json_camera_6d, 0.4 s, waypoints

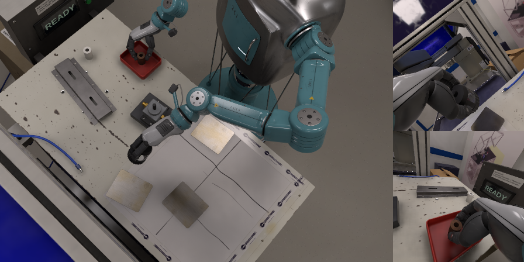R -195 -263 1452, -11 73 68, -99 -8 -7, 21, tips 16 27 124, 21 64 125, 4 63 125. L -153 51 1161, -48 51 71, 61 -39 69, 44, tips 16 -16 124, 22 -75 125, 4 -74 125. Base. Camera 1324, 8 -34 -94
{"right": {"position": [-0.195, -0.263, 1.452], "rotation": [0.003, 0.682, -0.732, -0.994, -0.076, -0.074], "gripper": 0.021, "thumb": [0.016, 0.027, 0.124], "index": [0.021, 0.064, 0.125], "middle": [0.004, 0.063, 0.125]}, "left": {"position": [-0.153, 0.051, 1.161], "rotation": [-0.633, -0.764, 0.127, 0.608, -0.389, 0.692], "gripper": 0.044, "thumb": [0.016, -0.016, 0.124], "index": [0.022, -0.075, 0.125], "middle": [0.004, -0.074, 0.125]}, "base": [0.000, 0.000, 0.000]}

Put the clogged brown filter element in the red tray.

{"right": {"position": [-0.195, -0.263, 1.453], "rotation": [0.002, 0.683, -0.731, -0.994, -0.075, -0.073], "gripper": 0.027, "thumb": [0.015, 0.024, 0.125], "index": [0.021, 0.067, 0.126], "middle": [0.004, 0.066, 0.125]}, "left": {"position": [-0.154, 0.051, 1.161], "rotation": [-0.634, -0.763, 0.125, 0.608, -0.391, 0.691], "gripper": 0.029, "thumb": [0.017, -0.036, 0.120], "index": [0.021, -0.061, 0.123], "middle": [0.005, -0.068, 0.123]}, "base": [0.000, 0.000, 0.000]}
